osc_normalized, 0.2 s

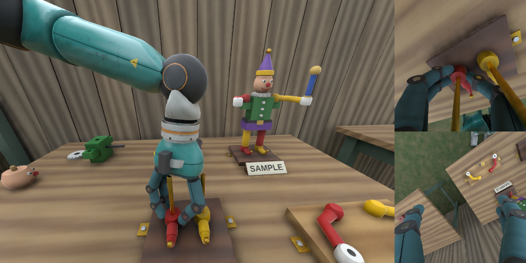R 517 -339 1222, 0 0 -100, 0 100 0, 126, tips 0 -75 146, 12 74 147, -12 74 147. L 331 150 822, -18 2 -98, -6 -100 -1, 21, tips 0 18 146, 12 -19 146, -12 -22 147. Base. Head 25 22. Camera 192 39 1058, 84 39 -38, 42 -91 0

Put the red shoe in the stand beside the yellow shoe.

[0.000, 0.000, 0.000, 0.000, 0.000, 0.000, -1.00, 0.000, 0.000, 0.000, 0.000, 0.000, 0.000, 0.000, 0.000, 0.000, -0.001, -0.001, -0.002, 0.000, 0.000, 0.000, 0.58, 0.000, 0.044, 0.008, 0.000, -0.038, 0.005, 0.000, -0.041, 0.005, 0.000, 0.000, 0.000, 0.000, 0.000]
